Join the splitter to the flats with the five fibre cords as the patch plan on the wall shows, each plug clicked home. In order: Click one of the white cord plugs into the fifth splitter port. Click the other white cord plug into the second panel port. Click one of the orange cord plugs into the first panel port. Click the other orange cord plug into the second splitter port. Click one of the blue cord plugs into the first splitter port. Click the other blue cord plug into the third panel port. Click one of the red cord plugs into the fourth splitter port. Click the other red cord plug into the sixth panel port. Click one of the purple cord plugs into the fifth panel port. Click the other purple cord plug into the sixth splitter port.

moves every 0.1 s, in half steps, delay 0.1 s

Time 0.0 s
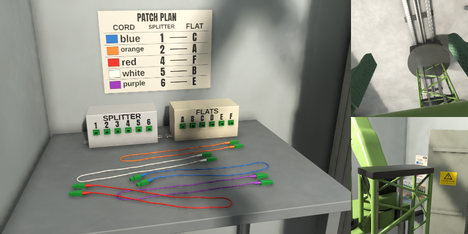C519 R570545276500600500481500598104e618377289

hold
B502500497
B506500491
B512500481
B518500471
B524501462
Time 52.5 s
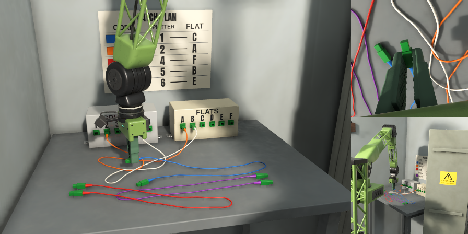C519 R466604446500600499461501592011e506438413

R474488523500536500500
R475492525500536500500
R474494523500538500500
R472496523502538500500
R472496523502536500500
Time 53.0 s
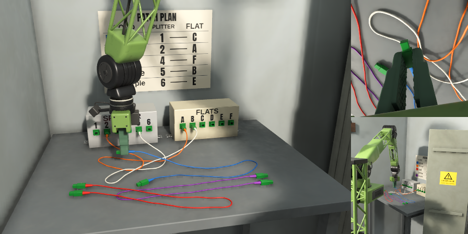C519 R459602453500600499496501600011e506439414

R472496523500536500500
R475496525500538502500
R475494525500538502500
R472494523500536500500
R472496523500536500500
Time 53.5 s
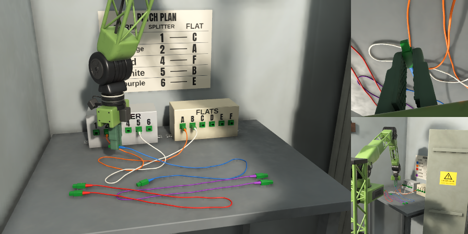C519 R452600459499600500531501595011e504443415

R472498523500538500500
R474496523500538500500
R472494523500536500500
R472494523500536500500
R473496525500536500500
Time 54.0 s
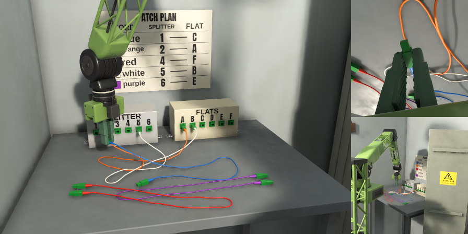C519 R444599465500600499561501579011e503448416

R474496523500538500500
R474496523500538500500
R474496523502536500500
R473496525502536502500
R475500527500536502500
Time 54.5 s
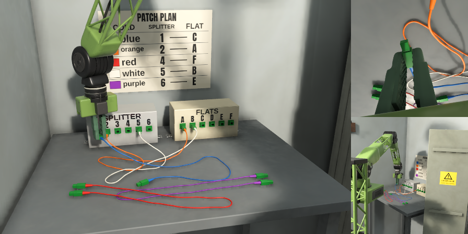C519 R437598471500600500585500553011e501453418

R477504529500534500500
R479510530500530500500
R481512530500526500500
R487518532500520500500
R489524532500516500500
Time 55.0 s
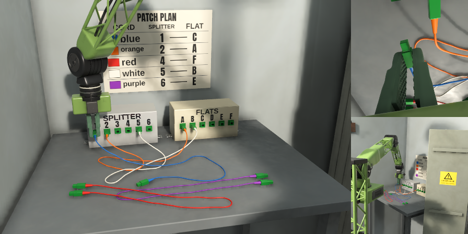C519 R431600480500600500596500526011e499462421

R493520526500512502500
R496516518
R500506510500502500500
R500502504
hold
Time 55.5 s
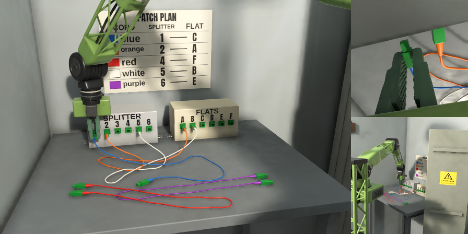C519 R430604485499600499598501519011e499470424

hold
R500502508502502500500
R500502516502502498500
R498502518
R498502516
R496500514
